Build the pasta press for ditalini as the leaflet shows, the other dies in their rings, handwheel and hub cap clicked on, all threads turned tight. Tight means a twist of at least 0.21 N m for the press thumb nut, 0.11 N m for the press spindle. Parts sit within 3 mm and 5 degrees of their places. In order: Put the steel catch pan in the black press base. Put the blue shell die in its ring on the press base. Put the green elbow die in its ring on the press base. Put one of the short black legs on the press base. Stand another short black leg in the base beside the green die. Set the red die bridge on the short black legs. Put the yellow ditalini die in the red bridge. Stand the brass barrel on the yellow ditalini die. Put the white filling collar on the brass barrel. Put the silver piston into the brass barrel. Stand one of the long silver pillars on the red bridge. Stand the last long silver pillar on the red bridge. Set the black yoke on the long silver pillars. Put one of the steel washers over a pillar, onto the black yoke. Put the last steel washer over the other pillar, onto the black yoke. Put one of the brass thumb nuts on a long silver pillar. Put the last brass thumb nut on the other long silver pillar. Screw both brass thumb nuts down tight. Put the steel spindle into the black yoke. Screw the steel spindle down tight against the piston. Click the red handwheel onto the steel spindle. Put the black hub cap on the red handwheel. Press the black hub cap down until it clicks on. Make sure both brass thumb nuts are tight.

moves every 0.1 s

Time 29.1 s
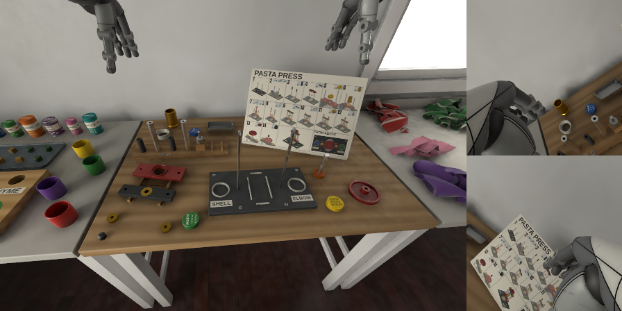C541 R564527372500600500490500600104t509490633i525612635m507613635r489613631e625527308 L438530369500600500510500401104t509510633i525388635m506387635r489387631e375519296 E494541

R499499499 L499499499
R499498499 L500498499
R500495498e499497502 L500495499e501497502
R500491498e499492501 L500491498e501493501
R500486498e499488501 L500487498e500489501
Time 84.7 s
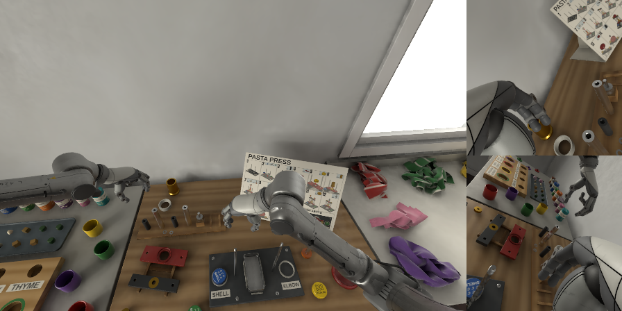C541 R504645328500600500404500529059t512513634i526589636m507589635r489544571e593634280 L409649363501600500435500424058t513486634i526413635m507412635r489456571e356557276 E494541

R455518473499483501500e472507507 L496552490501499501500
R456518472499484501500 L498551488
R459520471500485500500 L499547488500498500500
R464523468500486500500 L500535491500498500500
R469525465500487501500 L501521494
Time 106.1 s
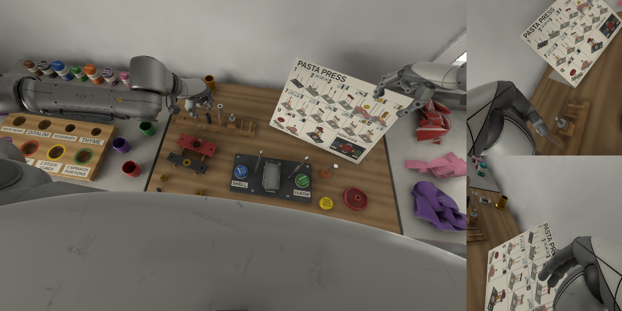C566 R608607338500600500455500589058t513514634i525588636m507588635r489544571e651573235 L472636354500600499424500435020t514474634i516423636m507453580r489457571e370568311 E509566

L478514502501481500500e493513485
L480516499500481500500e496518485
L483517497500482501500
L485517497501483501500
L488515497501486500500
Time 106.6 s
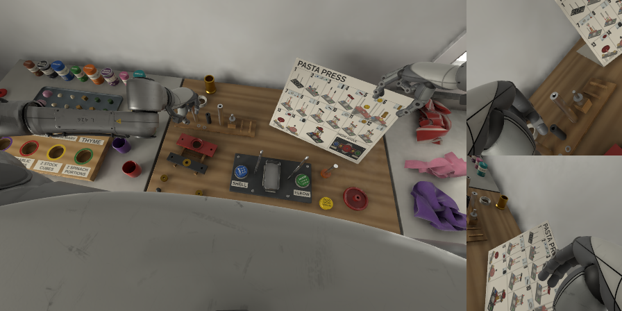C566 R608607338500600500455500589058t513514634i525588636m507588635r489544571e651573235 L462645354500600500451500413020t514474634i516423636m507453580r489457571e367577302 E509566

L492510497500490500500
L496505498500494500500
hold
hold
hold
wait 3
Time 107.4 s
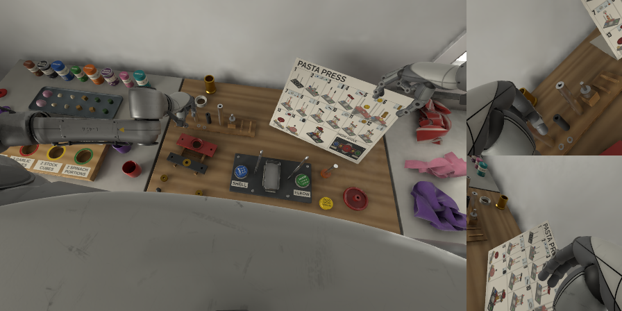C566 R608607338500600500455500589058t513514634i525588636m507588635r489544571e651573235 L460648354500600500460500408020t514474634i516423636m507453580r489457571e367581300 E509566

L499500499
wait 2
L499500500500501500500
L503506508500503500500
L508514519500506500500
L513522529500508500500
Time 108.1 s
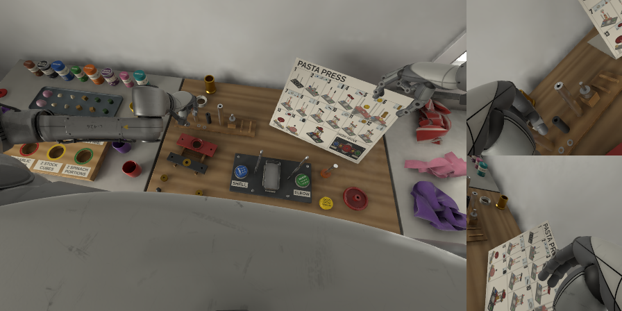C566 R608607338500600500455500589058t513514634i525588636m507588635r489544571e651573236 L461651358500600500456500410020t514474634i516423636m507453580r489457571e369582303 E509566

L516527535500510500500
L517529537501511500500e526509525
L516528536501510500500
L514523531501509499500
L511517524501507499500
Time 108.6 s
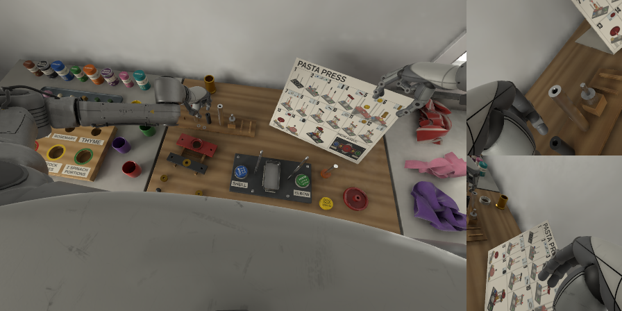C566 R608607338500600500455500589058t513514634i525588636m507588635r489544571e651573235 L470666376500600499440499420020t514474634i516423636m507453580r489457571e382587314 E509566

L506509512
L501503503501501500500
hold
hold
L499506499
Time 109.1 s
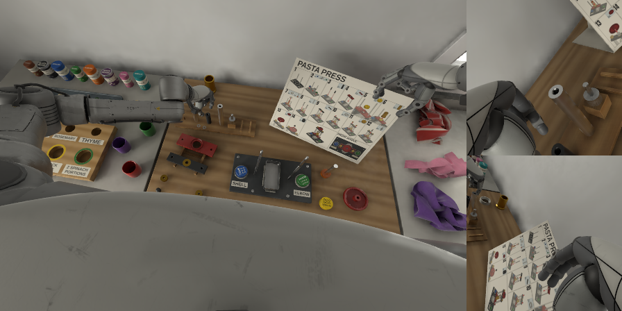C566 R608607338500600500455500589058t513514634i525588636m507588635r489544571e651573235 L471669380500600500438500422020t514474634i516423636m507453580r489457571e385588316 E509566

L499513500500500499500
L499517499
L500517499
L500513499
L499509499500500500500i500504499
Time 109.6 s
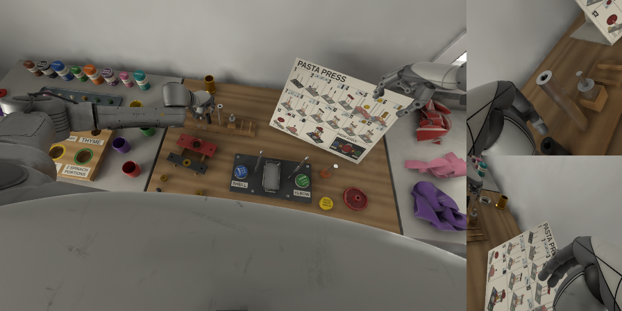C566 R608607338500600500455500589058t513514634i525588636m507588635r489544571e651573235 L471677380500600500438500422020t514474634i516423636m507453580r489457571e387593314 E509566

L500505499t500496500i500507499
L499503499i500506500
L499501499i500504500
Lt500497500i500504500
Lt500497500i500505500
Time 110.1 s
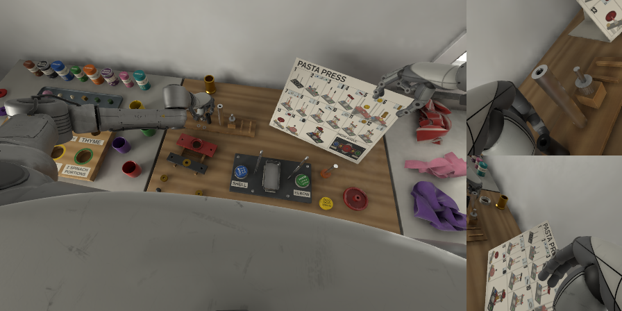C566 R608607338500600500455500589058t513514634i525588636m507588635r489544571e651573235 L471679380501600500437500422013t515470634i516430636m507453580r489457571e388594314 E509566

Lt500497500i500505500
Lt501497500i501505500
Lt500497501i500499500
L499499499t500501500i501503499
L499495499t502491498i502513496m500500498r500500499
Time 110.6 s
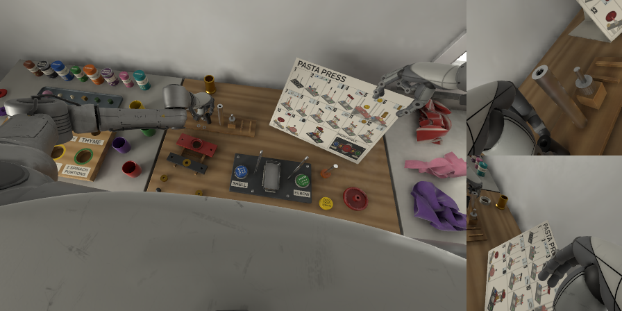C566 R608607338500600500455500589058t513514634i525588636m507588635r489544571e651573235 L471679380501600500437500422009t516468635i517433636m507453581r489457571e388594314 E509566

L499488499t504481493i504524491m500500496r500500497
L499479499t506472489i505528487
L500471498i505526488m500500497r500500497
L501462496500502500500t503472489i505527488m500500497r500500497e491473511
L505457492500504500500t503473489m500500497r500500497
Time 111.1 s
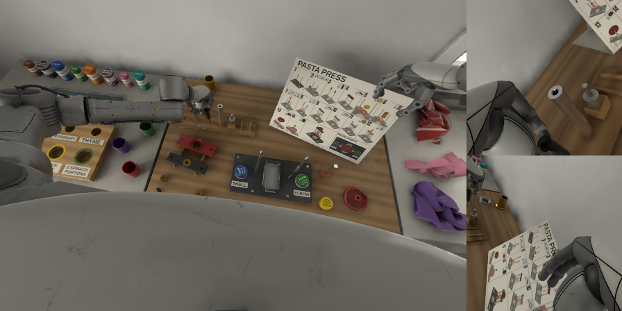C566 R608607338500600500455500589058t513514634i525588636m507588635r489544571e651573235 L472667379501600500437501423006t516467634i517436635m507452576r489457567e384586316 E509566

L511457484499509500500t503473490m500500497r500500497
L517459475499514500500t503473490m500500497r500499497
L522460470500516500500t503473490m500500497r500499497
L525463468500517500500t503473490m500500497r500499497
L529468466499518501500t503473490m500500497r500499498
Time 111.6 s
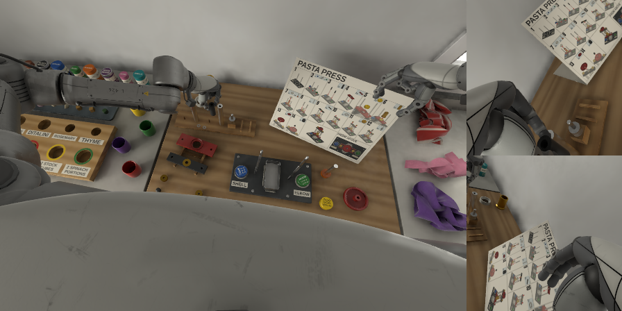C566 R608607338500600500455500589058t513514634i525588636m507588635r489544571e651573235 L481645367500600501420501440006t516467634i517436635m507452571r489456562e381571321 E509566

L533472466499519500500t503473490m500500497e515475521
L537476466499520500500t503473490m500499497r500498499e520481522
L539478467499520500500t503473490e525485523
L540479466499519500500t503473490e529486524
L540479466499519500500t503473490e532485524
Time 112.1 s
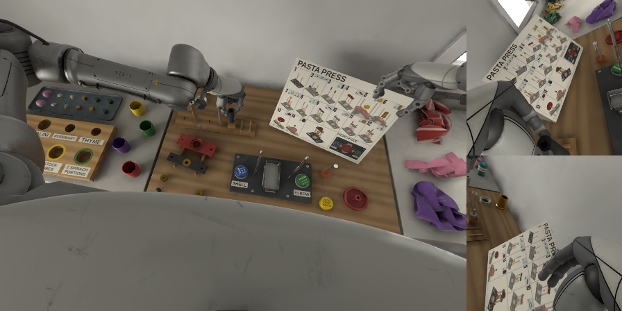C566 R608607338500600500455500589058t513514634i525588636m507588635r489544571e651573235 L501633349500600500404500471006t516466634i517436635m507451567r489454561e391562332 E509566

L541481466499519500500t503473490e536486524
L542483467500519500500t503473489e540486524
L542484468500518499500t503473489
L542485468499518499500t503473489
L543487468499517500500t503473490
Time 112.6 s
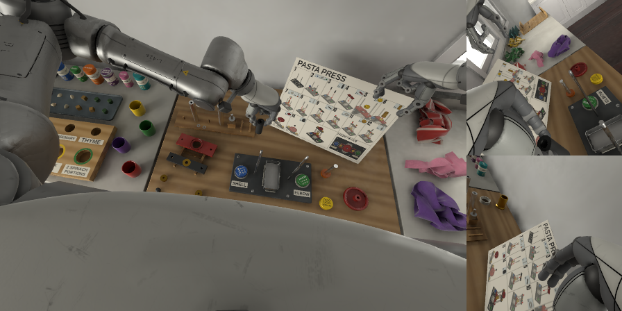C566 R608607338500600500455500589058t513514634i525588636m507588635r489544571e651573235 L523624332500600500400500505006t516466633i517436635m507451567r489454561e412556344 E509566

L544489468500516500500t503473490
L543491468500515500500t503473490
L543492468500515499500t503473490
L542493469500513499500t503473490e552490505
L538494471500511499500t503473490
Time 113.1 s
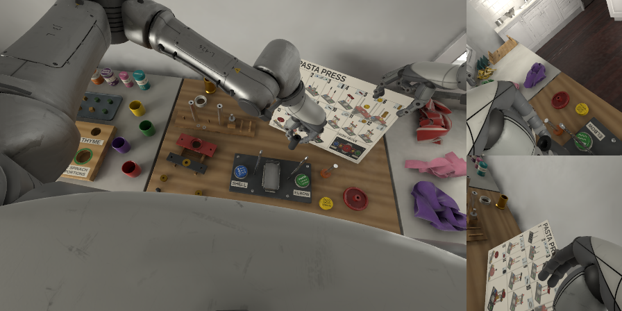C566 R608607338500600500455500589058t513514634i525588636m507588635r489544571e651573235 L547620316499600500405499533006t516466634i517436635m507451567r489454561e441551349 E509566

L528496478500508499500t503473489
L517497486500505499500t503473489
L506498493t503473489
L500499497t503473490
Lt503473490
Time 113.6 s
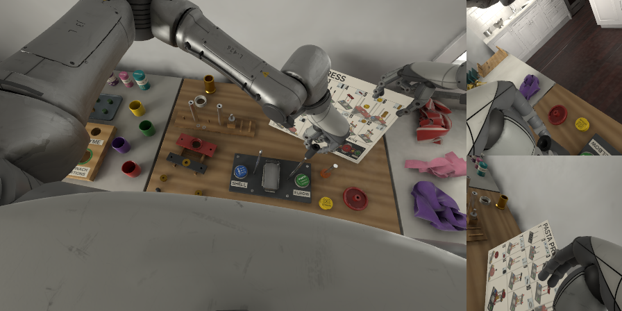C566 R608607338500600500455500589058t513514634i525588636m507588635r489544571e650573235 L556619309500600500409500541006t516466633i517436635m507451567r489454561e452550349 E509566

Lt503473490
Lt503473490
L499502499499500501500t503473489
L499505499t503473489
L499507500499500501500t503473489
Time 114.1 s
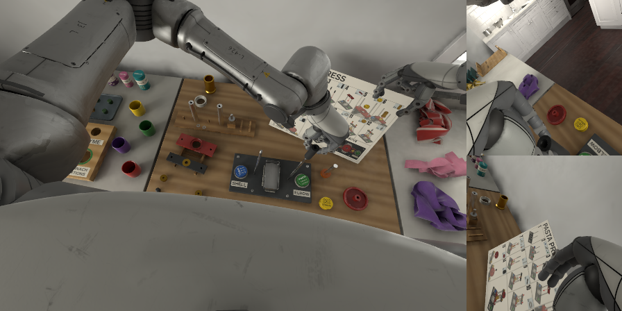C566 R608607338500600500455500589058t513514634i525588636m507588635r489544571e650573235 L556620309499600499409500541006t516466633i517436635m507451567r489454561e453550349 E509566

L498509500t503473490
L498509499t503473490
L498507498t503473490
L499505499t503473490
L499503499t503473489
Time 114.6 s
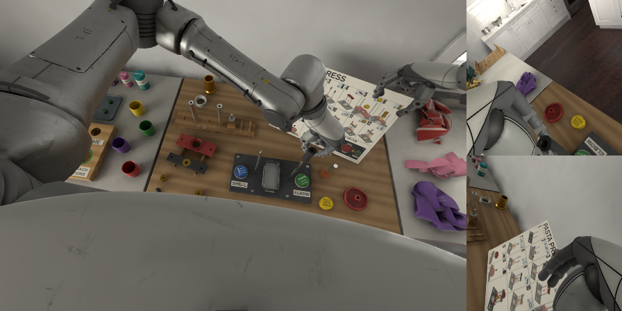C566 R608607338500600500455500589058t513514634i525588636m507588635r489544571e650573235 L556625309498600498409499540006t516466634i517436635m507451567r489454561e453553348 E509566

Lt503473489
Lt503473489
Lt503473489
Lt503473490
Lt503473490
Lt503473490
L499504499499500501500t503473489
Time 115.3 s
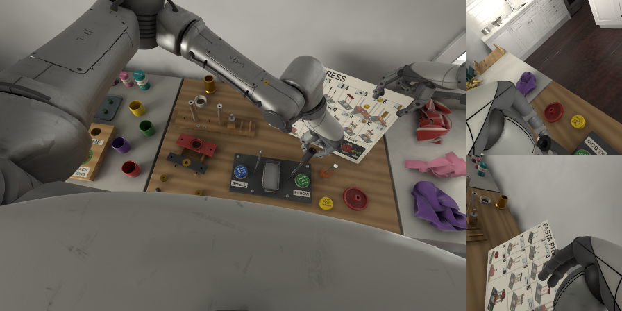C566 R608607338500600500455500589058t513514634i525588636m507588635r489544571e650573235 L556625309498600498409499540006t516466633i517436635m507451567r489454561e453554348 E509566

L500513499495500502500t503473489
L500520500491500504500t503473489
L500521502487500506500t503473490
L500520503484499507500t503473490
L501520502484499507500t503473490
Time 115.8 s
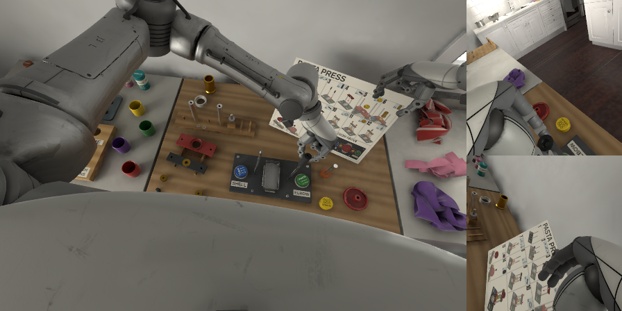C566 R608607338500600500455500589058t513514634i525588636m507588635r489544571e650573235 L556636310489597477408499540006t516466633i517436635m507451567r489454561e457557347 E509566

L500521501484500507500t503473489
L500522501485500506500t503472489
L499526500489500505500t503472489e511530489
L499531500t503472490e510524490
L499534499499500501500t503473489e509525489
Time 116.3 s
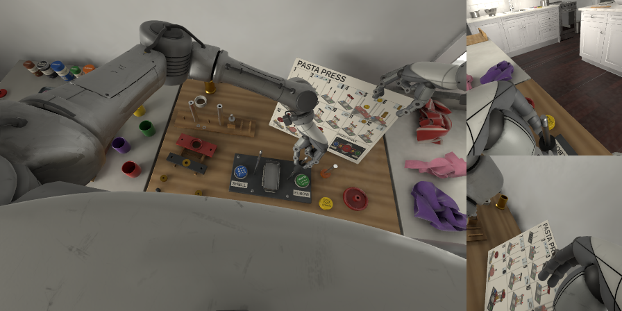C566 R608607338500600500455500589058t513514634i525588636m507588635r489544571e650573235 L556650310481589459409499541006t516466634i517436635m507451567r489454561e462572342 E509566

L499536498t503472489e507526488
L498536499t503472489e507525488
L498536499t503472490e508524487
L499535499t503472489e508523486
L499532498t503472489e509522486
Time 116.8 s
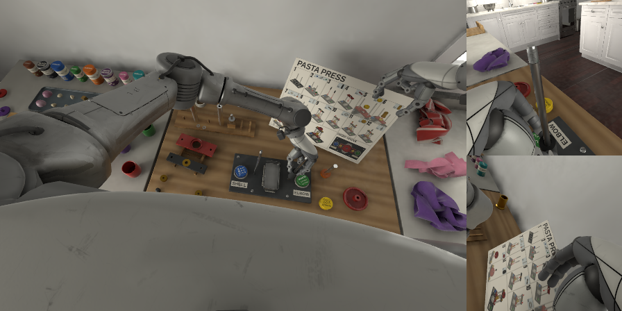C566 R608607338500600500455500589058t513514634i525588636m507588635r489544571e650573235 L556670309480589459409499541006t516466633i517436635m507451567r489454561e466585336 E509566

L498527499t503473490e508518487
L498519499t503472489e506513490
L499512499t503472489e505509493
L499507499t503472489e503505495
Lt503472489e503502497
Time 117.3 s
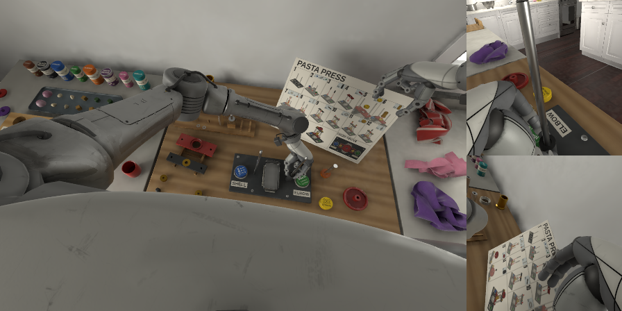C566 R608607338500600500455500589058t513514634i525588636m507588635r489544571e650573235 L556678310481589459409499541006t516466633i517436635m507451567r489454561e468592332 E509566

L499500499t503472489
Lt503472489
Lt503473490
Lt503473490
Lt501486496i502514496
L499499499t500499500i500501500
Lt500501500i500499500
L498499499
Lt500500499i500499499
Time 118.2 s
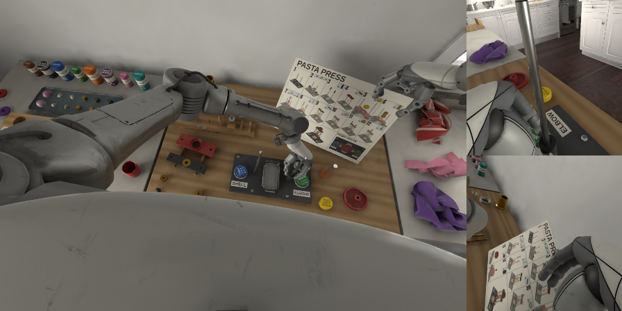C566 R608607338500600500455500589058t513514634i525588636m507588635r489544571e650573235 L556678310480589459409499541010t515469634i517434636m507451567r489454561e468592332 E509566

Lt500500499
Lt499504500i499495500m500500501
Lt499508500i500490500m500500502r500502505
Lt499506501i500492500m500502507r500501506
Lt500502501i500496500m499502509r500501506
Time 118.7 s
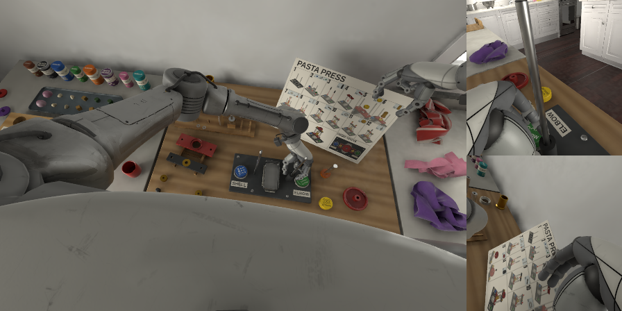C566 R608607338500600500455500589058t513514634i525588636m507588635r489544571e650573235 L556678310480589459409499541020t514475634i517425635m507453572r489455565e468592332 E509566

L500497500t500498500m499502508r500501506
L500494502m500500503
L501488504t500499500m500500502r500501503
L502482507m500500502
L503478509
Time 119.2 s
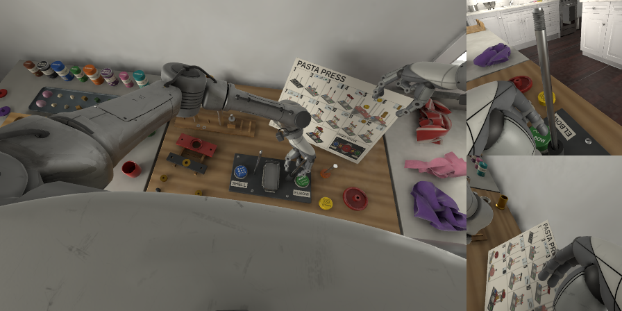C566 R608607338500600500455500589058t513514634i525588636m507588635r489544571e650573235 L557673312481589459409499540018t515474634i516425635m507454578r489456571e468589333 E509566

L504476509m500499502
L504479508e504487505
L502486505e504491503
L500492503e503496501
L499496500r500500501e502499500
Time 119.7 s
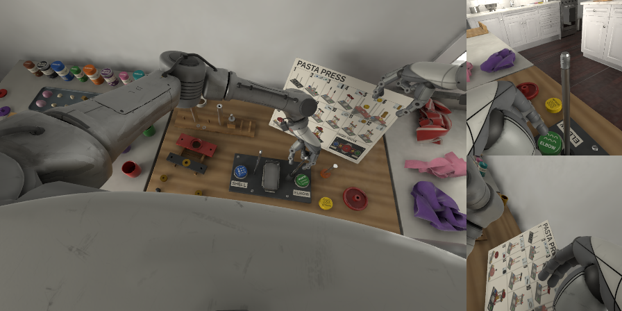C566 R608607338500600500455500589058t513514634i525588636m507588635r489544571e650573235 L559665316481589459409499541018t515474634i516425635m507453580r489456571e469584336 E509566

hold
hold
hold
Le499509495
Le494524488
Le492534482
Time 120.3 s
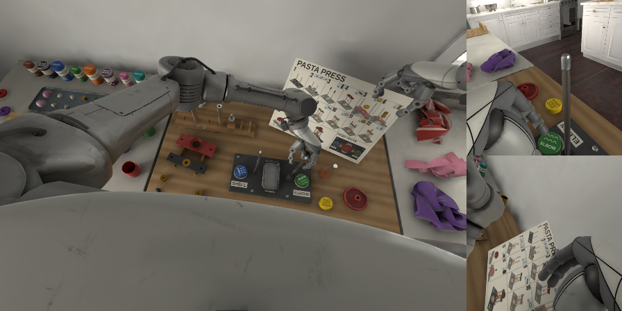C566 R608607338500600500455500589058t513514634i525588636m507588635r489544571e650573235 L559665316481589459409499541018t515474634i516425635m507453580r489456572e467588334 E509566

Le495537479
Le498536476
Le502534473
Le505528474
hold
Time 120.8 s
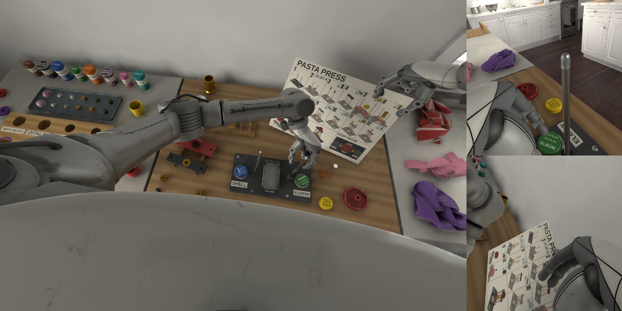C566 R608607338500600500455500589058t513514634i525588636m507588635r489544571e650573235 L559665316481589459408499540018t515474634i516425635m507453580r489456572e465606322 E509566

hold
hold
hold
L493497502500499499500
L485494506501497499500
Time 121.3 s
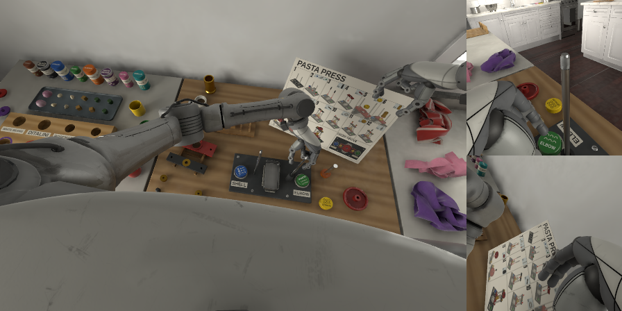C566 R608607338500600500455500589058t513514634i525588636m507588635r489544571e650573235 L558665316481589459408499540018t515474634i516425635m507453580r489456572e464607321 E509566

L472490512502494499500
L461487517503492499500
L454484521504490499500
L453483522504489499500
L453483521504489499500
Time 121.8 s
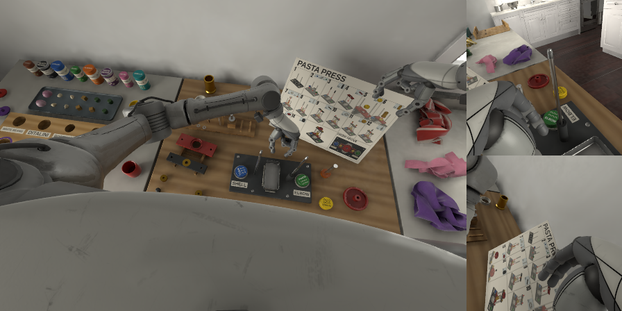C566 R608607338500600500455500589058t513514634i525588636m507588635r489544571e651573235 L540658326489592463403499525018t515474634i516425635m507453580r489456572e439609323 E509566

L452482521504488499500
L452481519504487500500
L452480519505486500500
L452480518505485500500
L452479517505484500500
